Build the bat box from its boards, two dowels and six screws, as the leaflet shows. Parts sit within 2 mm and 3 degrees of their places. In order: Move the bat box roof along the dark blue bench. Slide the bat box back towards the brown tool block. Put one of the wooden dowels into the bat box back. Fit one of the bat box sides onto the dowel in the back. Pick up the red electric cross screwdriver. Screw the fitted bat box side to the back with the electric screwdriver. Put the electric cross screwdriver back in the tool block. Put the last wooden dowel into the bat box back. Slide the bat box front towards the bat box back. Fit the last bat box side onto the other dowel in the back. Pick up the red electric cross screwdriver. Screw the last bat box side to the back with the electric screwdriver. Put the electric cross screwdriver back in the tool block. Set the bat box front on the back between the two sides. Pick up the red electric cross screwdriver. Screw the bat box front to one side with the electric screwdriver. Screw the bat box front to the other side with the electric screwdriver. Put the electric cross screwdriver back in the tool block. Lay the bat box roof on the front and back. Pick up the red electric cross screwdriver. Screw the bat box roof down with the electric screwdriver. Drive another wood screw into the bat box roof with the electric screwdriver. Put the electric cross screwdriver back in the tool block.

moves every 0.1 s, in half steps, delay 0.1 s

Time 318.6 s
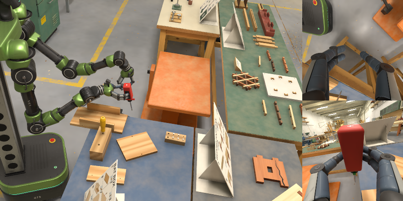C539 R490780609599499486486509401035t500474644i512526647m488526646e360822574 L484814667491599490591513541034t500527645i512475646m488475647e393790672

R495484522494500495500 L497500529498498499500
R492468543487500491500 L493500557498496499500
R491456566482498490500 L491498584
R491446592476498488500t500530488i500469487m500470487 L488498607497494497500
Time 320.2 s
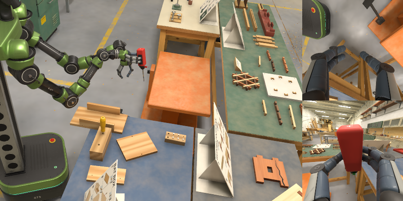C539 R511746657592492461460486409035t500473645i512526646m488525646e402799615 L481815702493599486588513546034t500527645i512475646m488475647e391792689

R622458443498518493500
R619470428498516493500 L498498499
R616480415498514493500
R610488407500514494500
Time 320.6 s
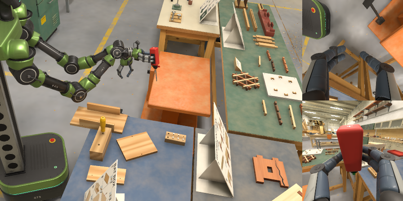C539 R531740647587489452451487414035t500473645i512526646m488525646e414790616 L481815702493599486588513546034t500527645i512475646m488475647e390792689

R605496401500512497500
R599506393501512498500
R593512387503510500500
R585518384504510501500
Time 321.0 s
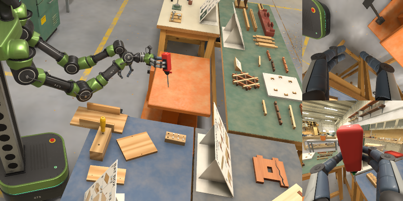C539 R548740632583488446444488418035t500473645i512526646m488525646e424784610 L481815702493599486588513546034t500527645i512475646m488475647e390792689

R580524381505510504500
R574528379505512504500
R567534378507512504500
R559536377509512505500
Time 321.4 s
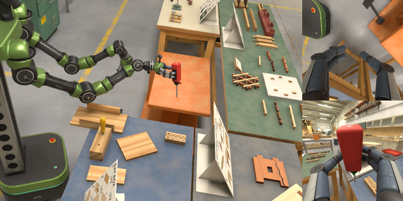C539 R561745612579491440439489421035t500473645i512526646m488525646e431780602 L481815702493599486588513546034t500527645i512475646m488475647e390792689

R552540377510510506500
R546542374512510508500
R539546373515512507500
R534550374516512509500
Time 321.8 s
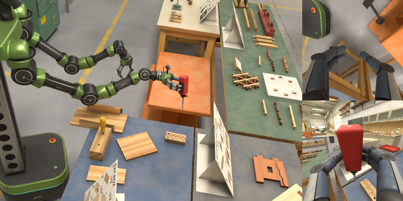C539 R570753592576498435435491425035t500473645i512526646m488525646e435777594 L481815702493599486588513546034t500527645i512475646m488475647e390792689

R528554374516514509500
R522556375516514509500
R516558380516514509500
R508560394516512509500
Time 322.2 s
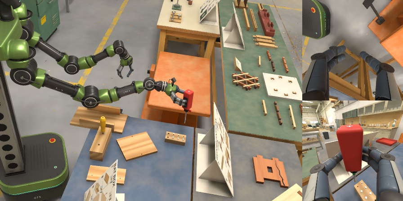C539 R574762572570508429429495429035t500473645i512526646m488525646e438775586 L481815702493599486588513546034t500527645i512475646m488475647e390792689

R504558415515510507500
R502552442512506505500
R499544465
R497532485
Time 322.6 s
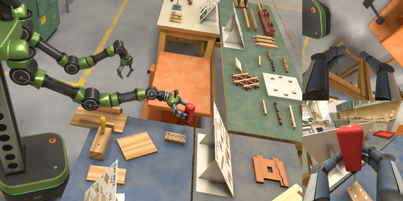C539 R576772560567516427427497432035t500473645i512526646m488525646e439774581 L481815702493599486588513546034t500527645i512475646m488475647e390792689

R495520496
R496508499500502500500
R494500500
hold
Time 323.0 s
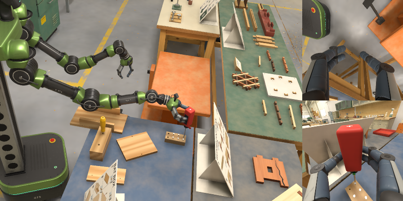C539 R576776559566516427426497433035t500473645i512526646m488525646e439774581 L481815702493599486588513546034t500527645i512475646m488475647e390792689

hold
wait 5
R494492500
hold
hold
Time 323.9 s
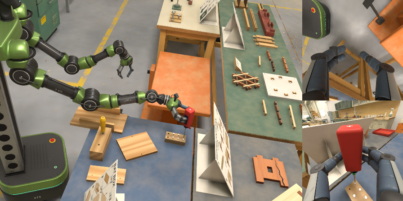C539 R576775559566516427426497433035t500473645i512526646m488525646e439774581 L481815702493599486588513546034t500527645i512475646m488475647e390792689

R494494500
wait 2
R494498500
R494500500
R494506500501500498500
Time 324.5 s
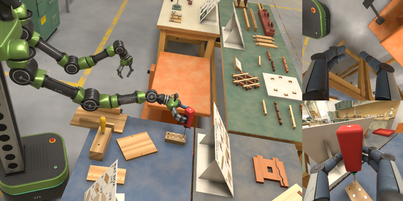C539 R575776559566516427426497433035t500473645i512526646m488525646e439775581 L481815702493599486588513546034t500527645i512475646m488475647e390792689

R494510500
R497512500
R497512500
R496508499
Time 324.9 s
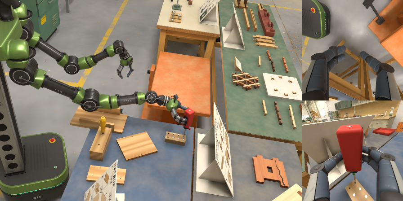C539 R576778559566516427426498433035t500473645i512526646m488525646e439775581 L481815702493599486588513546034t500527645i512475646m488475647e390792689

R494504500
hold
hold
hold
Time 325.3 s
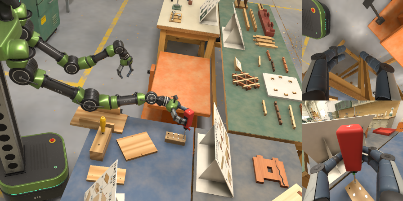C539 R575778559566516427426498433035t500473645i512526646m488525646e439775581 L481815702493599486588512546034t500527645i512475646m488475647e390792689

R497500500 Li500499500m500499500
R497494500
R496486499 Li500499500
R494472500
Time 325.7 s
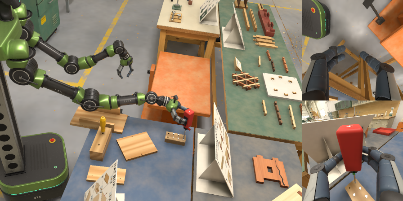C539 R575779559566516427426498433035t500473645i512526646m488525646e439775581 L481815702493599486588513546035t500527645i512475647m488475647e391792689

R494452500
R495438503
R494428513497498500500
R492424528493496502500
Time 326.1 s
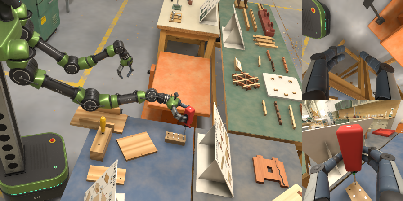C539 R575771559566516427426498433035t500473645i512526646m488525646e440774581 L481815702493599486588513546035t500527645i512474647m488474647e390792689

R487422555485494506500
R482424579479492509500
R476428606474490512500
R470432619470488514500
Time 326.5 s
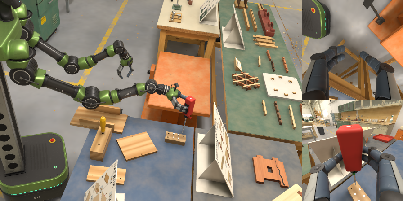C539 R573759570569512428429488430035t500473645i512526646m488525646e440773586 L481815702493599486588513546035t500527645i512474647m488474647e390792689

R464436629466486516500
R460440631464486514500
R454442631463484513500
R448446629464484511500
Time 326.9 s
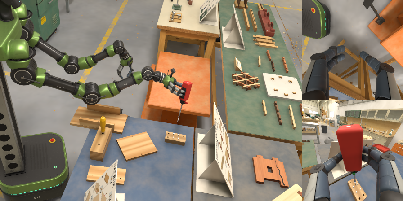C539 R568750591574504432437469429035t500473645i512525646m488525646e437773595 L481815702493599486588513546035t500527645i512474647m488474647e390792689

R444450628464484511500
R438452626464484511500
R431458625463484510500
R425462623461482512500
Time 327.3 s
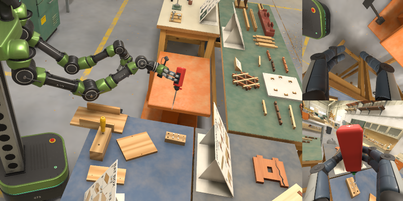C539 R559742612580496440446451432035t500473645i512525646m488525645e433775604 L481815702493599486588513546035t500527645i512474647m488474647e391792689

R418468619461482512500 L500496497498498499500
R413472615460482510500 L501496493496492499500
R405478609461484509500 L504492485491484498500
R398486602458484509500 L507490477486476498500
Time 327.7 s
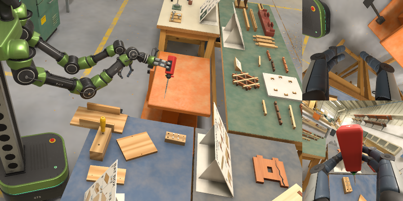C539 R545738631586488450456433440035t500473645i512525646m488525645e426779612 L481814701494599484586513549035t500527645i512474647m488474647e391792689

R388494591458484509500 L513490466479468498500
R382504581457486508500i500472489 L516490459476464498500
R375516564457488508500 L519490453473460498500
R371526548457490508500 L519490450472458500500
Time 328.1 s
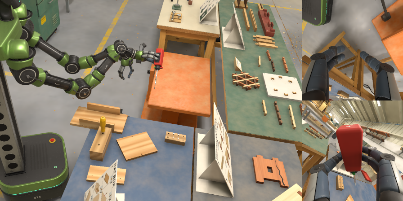C539 R527738645590482461464419454035t500473645i512525646m488525645e416787618 L484813695500596471576519562035t500527645i512474647m488474647e392790688

R367538524457494508500 L518490447470458501500
R367548502458498506500 L520492446472458502500
R373556476461502506500 L519494443472458502500
R380560456464506506500 L521494442472458505500
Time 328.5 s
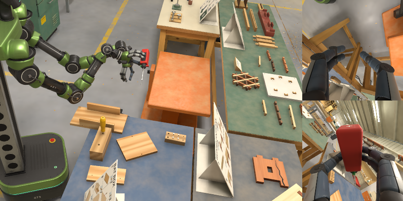C539 R506745648592477469469409474035t500473645i512525646m488525645e402799616 L488812686507590457559531575035t500527645i512474647m488474647e394789687

R389562432468512507500 L522494440472458505500
R397562418471516507500 L520496439474458506500
R406562404475520505500 L522496437474458506500
R413558395476520503500 L522496437475458508500
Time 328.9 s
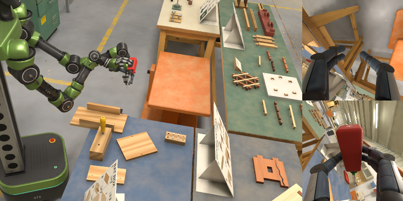C539 R489755636591475468471404492035t500473645i512525646m488525645e389810606 L492811676516583446539544581035t500527645i512474647m488474647e395788684

R418554389477522502500 L522496434474458509500
R422550384480524502500 L520496433474458509500
R425548381482526500500 L520496433475456511500
R426544377482528500500 L520494433477456509500
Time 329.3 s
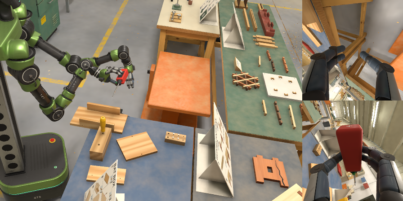C539 R476764618588472461473404507035t500473645i512525646m488525645e377818593 L496811665526576440517558580035t500527645i512474647m488474647e396786681

R426540377483528499500 L519494432478456510500
R426534374483530499500 L517492433478456510500
R426530374483530499500 L517492430480456512500
R423528374483532499500 L516492432480456512500
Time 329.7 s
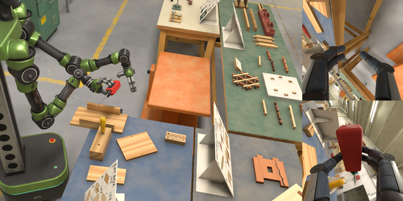C539 R465770598581468451475405520035t500473645i512525646m488525645e365821580 L500810654537570439494567574035t500527645i512474647m488474647e397785677

R422526376483532496500 L514492431480456512500
R424522383483530496500 L513490435481456510500
R443514415487522497500 L507492451486468507500
L502494476493482505500
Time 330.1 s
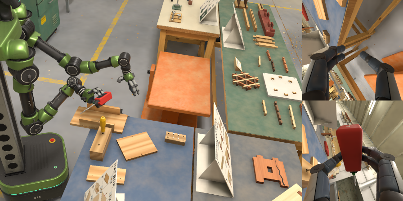C539 R453774579572462442478408533035t500473645i512525646m488525645e352821568 L503809644547566442474573563035t500527645i512474647m488474647e398783672

hold
L499498502
R497498500
hold
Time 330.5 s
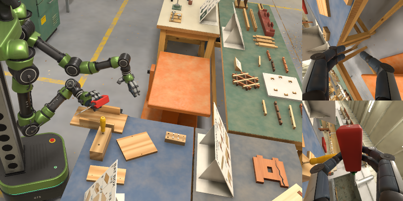C539 R452774577571461441478409534035t500473645i512525646m488525645e351821567 L503809643548566443471574561035t500527645i512474647m488474647e398783671

R483500480497506497500 L499494489497492500500
R457506445490516497500 L502492467492478504500
R432512413483526496500 L504488449488466508500
R413514395477530496500 L503484434485458511500
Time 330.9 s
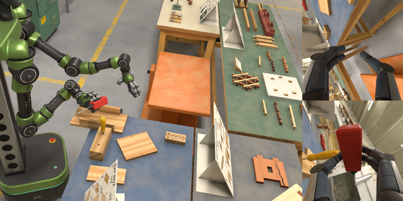C539 R447775571566458438480410540035t500473645i512525646m488525645e345820563 L504808639552565445465575556035t500527645i512474647m488474647e398783669

R405518393473532498500 L501482430485454511500
R401520397470532498500 L500482432485452511500
R401526406466532500500 L499480433484452510500
R402534417462530502500 L495478435484454510500
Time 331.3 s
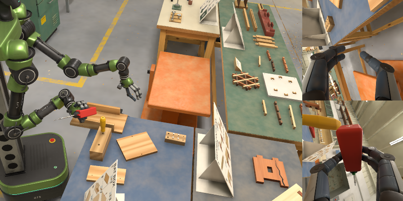C539 R432779553555447435487418556035t500473645i512525646m488525645e328815554 L505805628561565455448576538035t500527645i512474647m488474647e399781663

R411548432458524506500 L489476436484454510500
R421562448457518511500 L486474436485454511500
R436580464457512516500 L482474438485452511500
R453596481458506522500 L481472439485452511500
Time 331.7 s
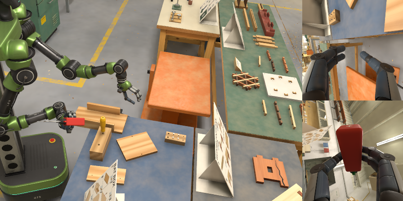C539 R419788543550435444498434575035t500473645i512525646m488525645e312807552 L503801617568565466436575516035t500527645i512474647m488474647e398780656

R469610497460500526500 L475474440484452510500
R484622510461494530500 L471472441484454510500
R496628520467490532500 L467472443484454510500
R508634528470488535500 L463472445484454513500
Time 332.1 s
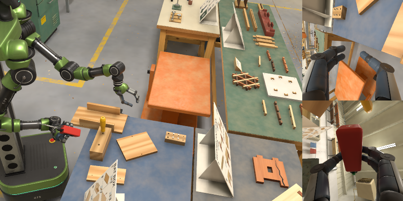C539 R416807544562432460505452588035t500473645i512525646m488525645e307804554 L500797608572567479431572491035t500527645i512474647m488474647e397779650

R516634534473484535500 L460474445484454513500
R520634538473482535500 L457476448484454513500
R523632543475480536500 L453478450484454513500
R525630548475480536500 L449480452483454514500
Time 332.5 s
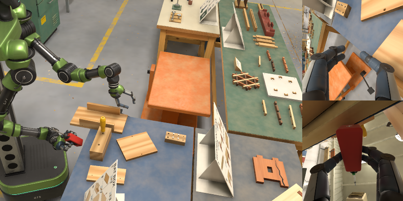C539 R419829550577441476504467594035t500473645i512525646m488525645e311807555 L493794599571570492431565467035t500527645i512474647m488474647e395778644

R527628552476480535500 L447482455481454516500
R527626555476480535500 L442484456483456517500
R527624557476478535500 L440488460482456519500
R529622561474476533500 L437492460483458520500
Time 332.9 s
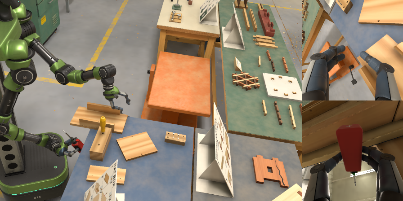C539 R424851559589455493499481598035t500473645i512525646m488525645e319811555 L485791592565576502437555445035t500527645i512474647m488474647e392777639

R529620564474476533500 L436496461483458520500
R528618569474476533500 L433500462483458523500
R526606569474476531500 L432504466485458524500
R522588563477478527500 L431506467484458525500
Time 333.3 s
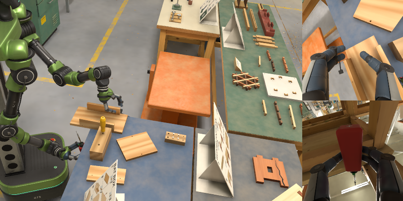C539 R429871570595471510488494599035t500473645i512525646m488525645e329816557 L474792586554584509447542426035t500527645i512474647m488474647e389778635

R516558553481482523500 L429512469485460527500
R510528537486488517500 L428514470487460528500
R505502522 L428518473487462531500
R501488511496496505500t500533486i500473490 L427522475488462532500
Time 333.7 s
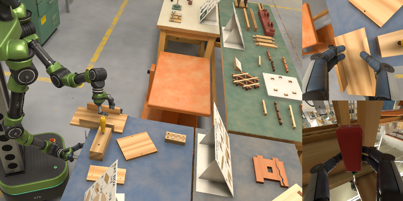C539 R431878577596483520480502598035t500473645i512525646m488525645e333817557 L463794581538592512460528413035t500527645i512474647m488474647e387780633

R499486504 L427526478490464533500
L427530480492464535500
L432530484493466533500
L438530487494470532500
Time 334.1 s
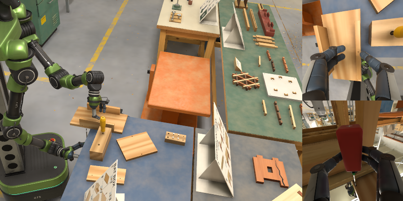C539 R431877578596484521479502598035t500473645i512525646m488525645e331816556 L451799577517598513475517405035t500527645i512474647m488474647e385782632

L448526490496476526500
L461518493496482520500
L476510498
L487504500499494507500
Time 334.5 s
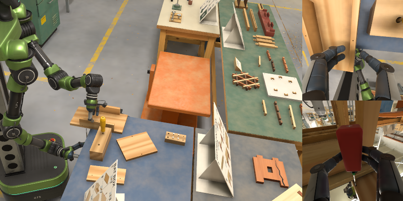C539 R431877578596484521479502598035t500473645i512525646m488525645e331816556 L444803575503599512484512402035t500527645i512474647m488474647e383784633

hold
hold
hold
hold
hold
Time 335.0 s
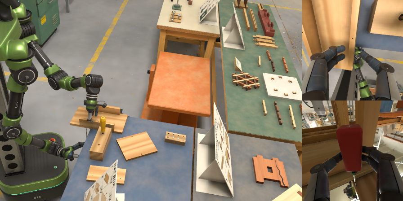C539 R431877578596484521479502598035t500473645i512525646m488525645e331816556 L444803575502599512485512402035t500527645i512474647m488474647e383784633

hold
hold
hold
R502500501
hold
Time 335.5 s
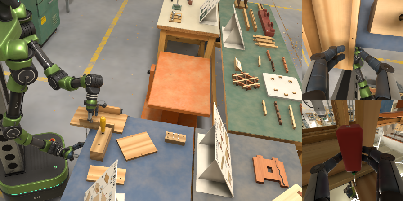C539 R431877578596484521479502598035t500473645i512525646m488525645e331816556 L444803575502599512485512402035t500527645i512474647m488474647e383784633

hold
hold
hold
L497504503
L497514503
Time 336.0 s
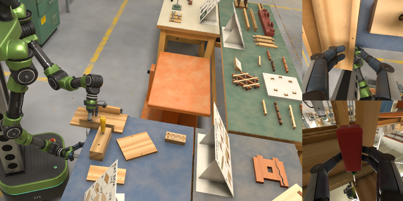C539 R432877578596484521479502598035t500473645i512525646m488525645e332817557 L444803575502599512485512402035t500527645i512474647m488474647e383784633

L499528504
L500538506498500499500
L499542507
L499538507
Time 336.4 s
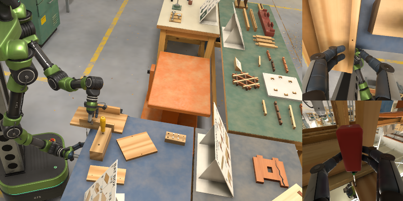C539 R432877578596484521479502598035t500473645i512525646m488525645e332817557 L444809576502599512485512402035t500527645i512474647m488474647e382786634

L499528504
L499518504
L499510502
hold
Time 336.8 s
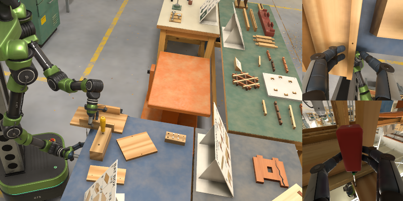C539 R432877578596484521479502598035t500473645i512525646m488525645e332817557 L444813577502599511485512402035t500527645i512474647m488474647e381788635

hold
hold
Lt500496500i500504500m500504500
Lt500495500i500505500m500505500
Li500505500m500505500
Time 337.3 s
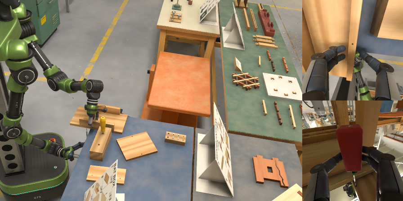C539 R432877578596484521479502598035t500473645i512525646m488525645e332817557 L444813577502599511485512402029t500524645i512477647m488477647e381788635

Lt500495500i500505500m500505500
Lt500495500i500505500m500505500
Lt500495500i500505500m500505500
Lt500495500i500505500m500505500
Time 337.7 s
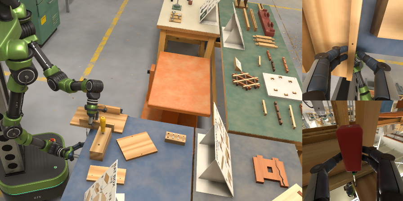C539 R432877578596484521479502598035t500473645i512525646m488525645e332817557 L444813577502599511485512402018t500518645i512483647m488483647e381788635

Lt500495500i500505500m500505500
Lt500495500i500500499m500501500
Lt500495498i500505498m500505498
Lt500483491i500515494m500515494
Lt500472483i500525489m500525488
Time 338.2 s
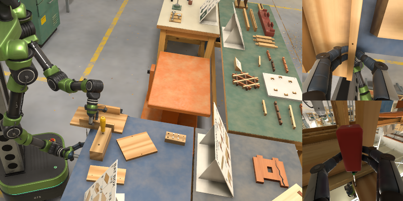C539 R432877578596484521479502598035t500473645i512525646m488525645e332817557 L444813577502599511485512402012t500514645i512484646m488485647e381788635

Lt500470481i500527487m500528486
hold
Li500527487
hold
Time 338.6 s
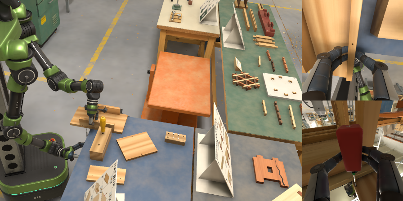C539 R432877578596484521479502598035t500473645i512525646m488525645e332817557 L444813577502599511485512402009t500512644i512486646m488486646e381788635

hold
hold
hold
L497494500
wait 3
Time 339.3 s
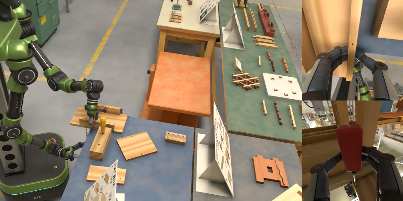C539 R432877578596484521479502598035t500473645i512525646m488525645e332817557 L444813577502599511485512402009t500512644i512486646m488486646e381788635

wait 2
L497498500500498500500
L497504500
L497510500
L497516500
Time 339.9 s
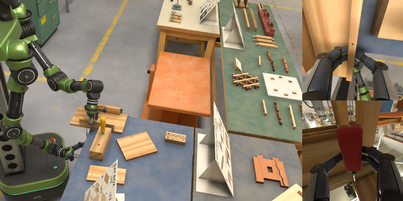C539 R432877578596484521479502598035t500473645i512525646m488525645e332817557 L444813576502599512486512402009t500512644i512486646m488486646e381788635

Rt500534485i500473491m500473489 L497520503
L497524503
L497526503
L497526503
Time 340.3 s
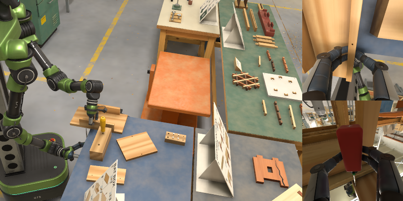C539 R431877578596483521479502598035t500473645i512525646m488525645e332817557 L444814576503599511486512402009t500512643i512486646m488486646e381788635

L497526503
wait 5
R500496503
R500494503
R500490503500500503500
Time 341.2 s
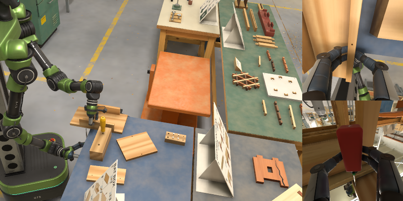C539 R431877578596483521479502598035t500473645i512525646m488525645e332817557 L444814576503599511486512402009t500511643i512485646m488485646e381788635

R500490503
R500492503
hold
hold
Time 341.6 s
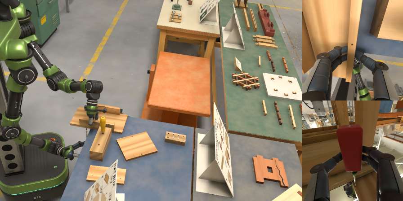C539 R431876579597485521479502598035t500473645i512525646m488525645e331816555 L444814576503599511486512402009t500511643i512485646m488485646e381788635

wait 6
R503500500
hold
hold
hold
